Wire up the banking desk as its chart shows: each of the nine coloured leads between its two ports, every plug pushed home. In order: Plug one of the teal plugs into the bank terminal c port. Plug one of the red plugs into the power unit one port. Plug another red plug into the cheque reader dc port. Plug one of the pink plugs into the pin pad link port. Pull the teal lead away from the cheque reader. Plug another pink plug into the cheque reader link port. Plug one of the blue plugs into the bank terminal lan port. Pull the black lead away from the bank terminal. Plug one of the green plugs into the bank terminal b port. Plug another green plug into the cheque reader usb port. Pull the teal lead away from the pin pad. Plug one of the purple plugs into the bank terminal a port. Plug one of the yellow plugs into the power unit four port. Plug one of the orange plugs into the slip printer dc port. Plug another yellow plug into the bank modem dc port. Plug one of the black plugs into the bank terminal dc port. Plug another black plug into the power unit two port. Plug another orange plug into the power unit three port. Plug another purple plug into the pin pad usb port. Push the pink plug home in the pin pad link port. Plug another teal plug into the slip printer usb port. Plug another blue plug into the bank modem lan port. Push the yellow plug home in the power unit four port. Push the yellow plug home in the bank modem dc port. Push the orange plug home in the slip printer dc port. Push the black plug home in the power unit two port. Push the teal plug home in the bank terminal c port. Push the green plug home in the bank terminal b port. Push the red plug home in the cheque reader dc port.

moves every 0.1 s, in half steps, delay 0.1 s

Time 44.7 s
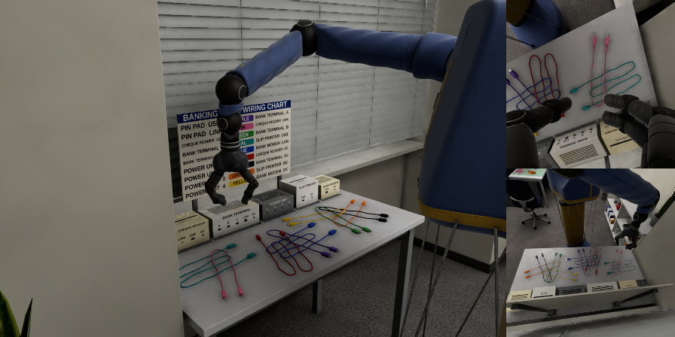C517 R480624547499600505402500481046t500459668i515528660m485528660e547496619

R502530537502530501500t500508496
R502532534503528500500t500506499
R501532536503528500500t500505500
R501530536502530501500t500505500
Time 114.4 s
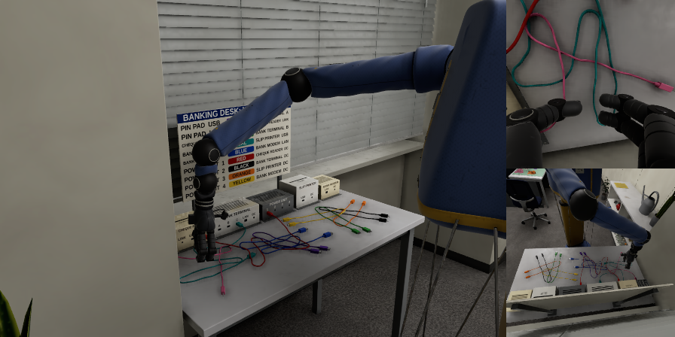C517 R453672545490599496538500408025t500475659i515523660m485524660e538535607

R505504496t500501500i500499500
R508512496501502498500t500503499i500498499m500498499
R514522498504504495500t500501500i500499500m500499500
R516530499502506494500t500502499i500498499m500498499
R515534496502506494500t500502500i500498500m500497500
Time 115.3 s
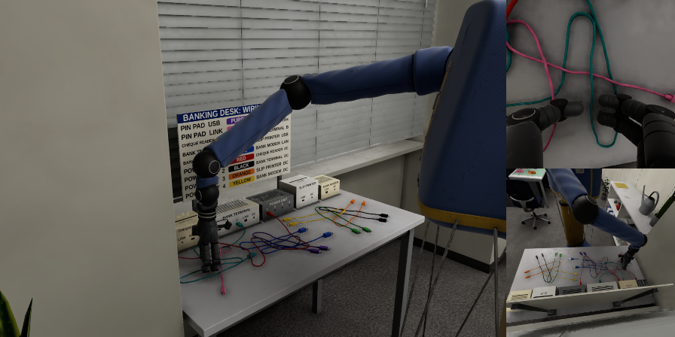C517 R458682545495600498534500406019t500479658i515520660m485521660e538542604

R501508498t500500501i500500501m500500501
R501502498t500502500i500499500m500498500
Rt500504499i500497499m500497499
hold
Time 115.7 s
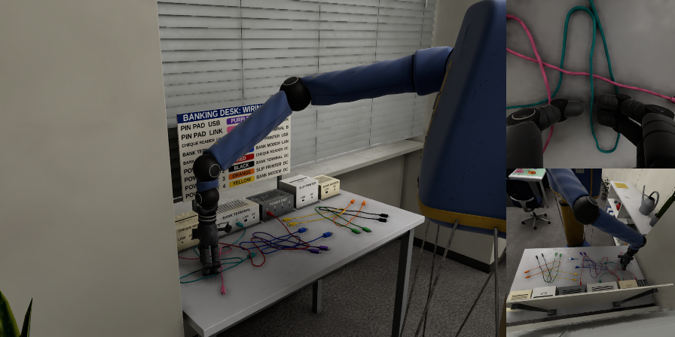C517 R457684545495600498535500406017t500479658i515519659m485520660e537543603

R501500498t500504499i500497500m500497499
Ri500498500m500498499
Rt500502499i500498500
Rt500502499i500498500m500498500
Ri500498500m500498500
Rt500502500i500498500m500498500
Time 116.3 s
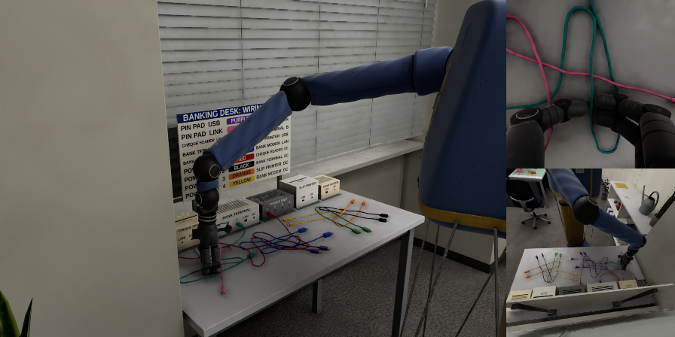C517 R457685545495600498534500406008t500485656i515514658m485516658e537543603

Ri500498500m500498500
Rt500502500m500498500
Ri500498500m500498500
Rt500502500m500498500
Ri500498501
Rt500502500m500498500
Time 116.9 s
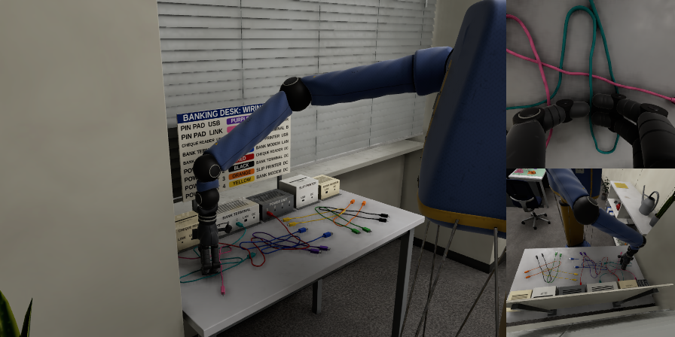C517 R457685545495600498535500406002t500488656i515512658m485512658e537543603

Ri500498500
Rt500502500i500498500m500498500
Ri500498500
Ri500498500m500498500
Rt500502500i500497500
hold
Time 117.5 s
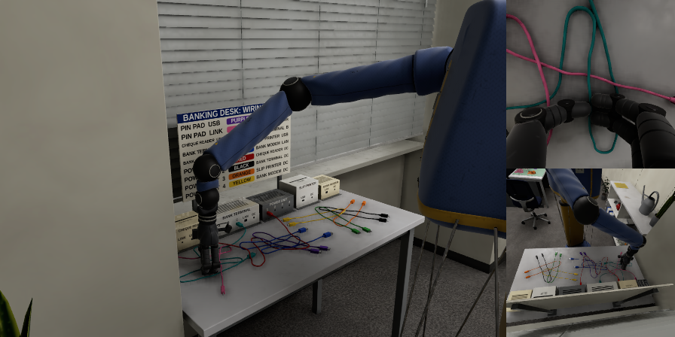C517 R457685545495600498534500406000t500489657i515510658m485510659e537543603

Rt500503499m500498499
hold
R501494498i500497500
R501486498
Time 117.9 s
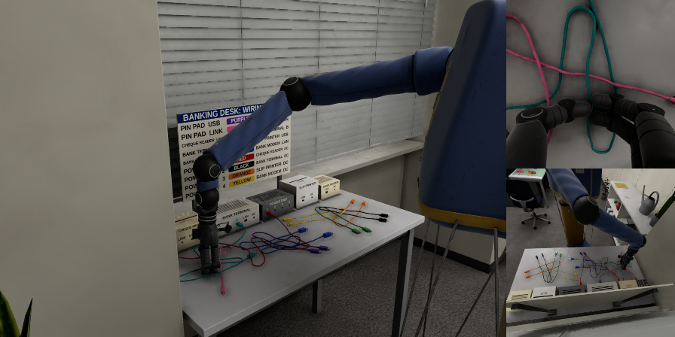C517 R457684545495600498534500406000t500490657i515509659m485510659e537543603

R502468497i500497499m500498500
R501450496t500503499
R504444488
R512452474501500498500i500497499m500497499
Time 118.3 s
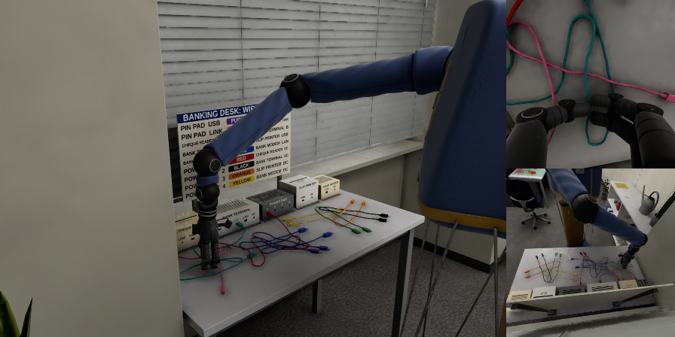C517 R457679545494600498534500406000t500490657i515508659m485509659e538539605

R522468454
R528484433
R536496419t500503498e484506468
R539498412e484508465
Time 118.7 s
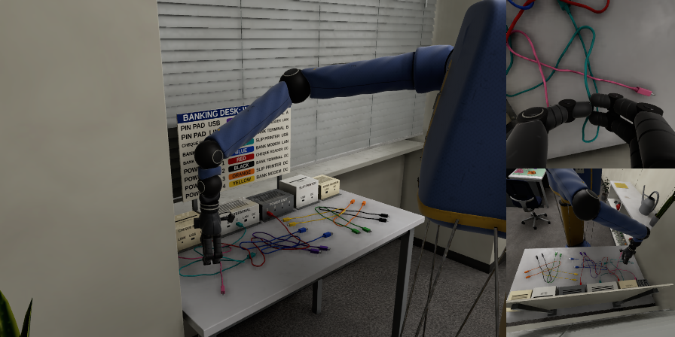C517 R461672536495600498534500406000t500491657i515508660m485508659e537536604

R540498410e485510466
R541500411
R539498412
R539498412
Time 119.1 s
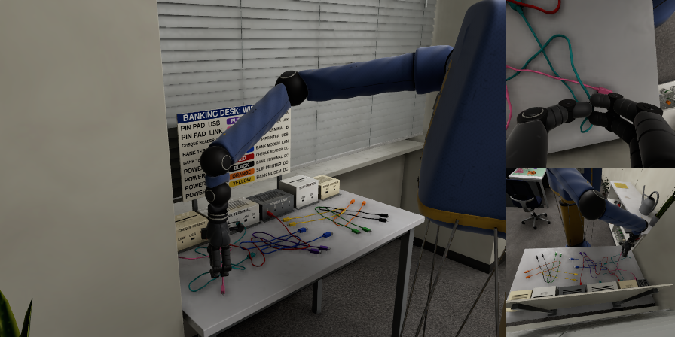C517 R470672517495600498534500406000t500491657i515508660m485508659e533538597

R538500416t500503499
R533502425
R527512440e489514464
R520526457i500497498
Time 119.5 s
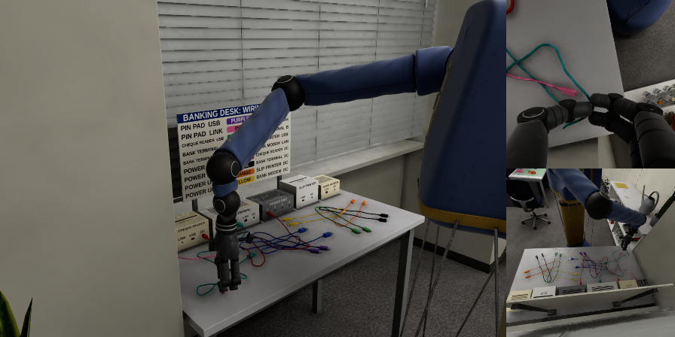C517 R478672500495600499534500406000t500491657i515508660m485508659e530541588

R511536476m500498499
R506542489t500503498i500496498
R502534497
R501522498
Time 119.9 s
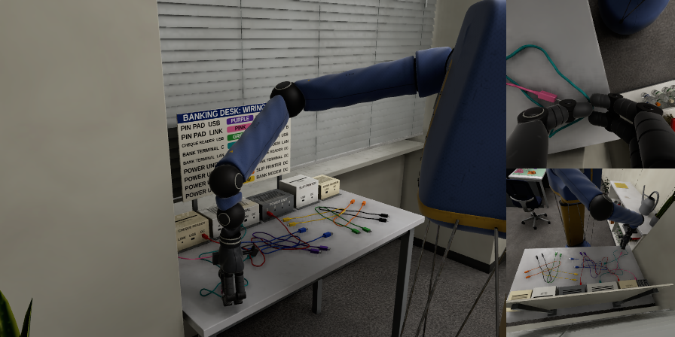C517 R480680494495600499534500406000t500491657i515508660m485507659e529546582

R501512498t500501499i500498499m500499500
Rt500495500i500505500m500506501
Rt500487501i500512500m500513501
Rt500485502i500515501m500515502
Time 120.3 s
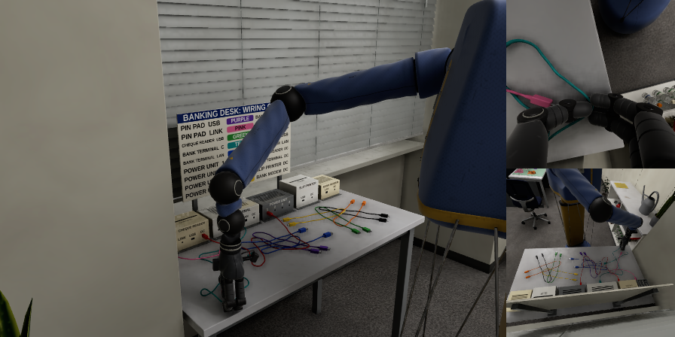C517 R480683494495600498534500406000t500490657i515508659m485508659e529549582

Rt500489501m500511501
hold
Ri500502500
hold
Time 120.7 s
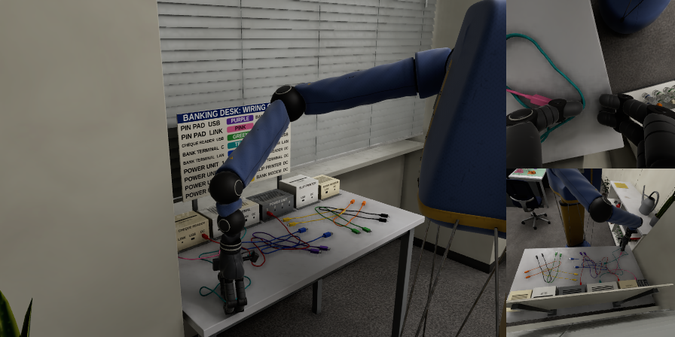C517 R480683494495600498534500406023t500476659i515522660m485522660e529549582

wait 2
R501494498
R501488498
R501476498
R502464497
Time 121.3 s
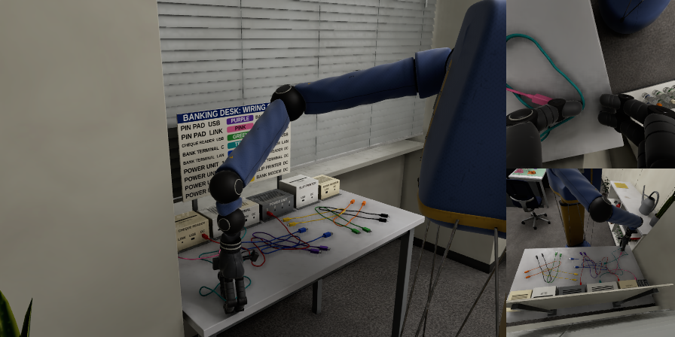C517 R480682494495600498534500406025t500475659i515523660m485523660e529548582

R501458496
R500460497
R501470498e498480503
R501480498e497484500
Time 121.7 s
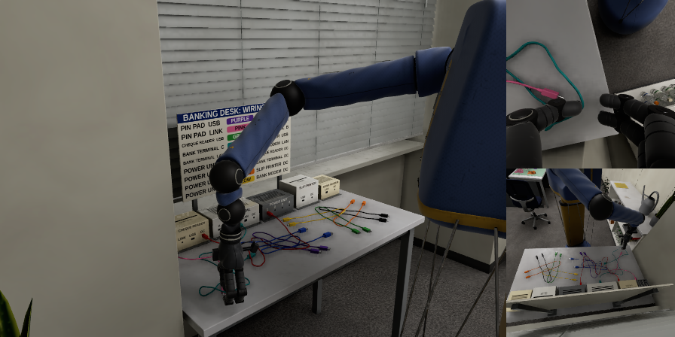C517 R480674494495600498534500406025t500475659i515523660m485523660e529543584

R501488498
hold
hold
hold
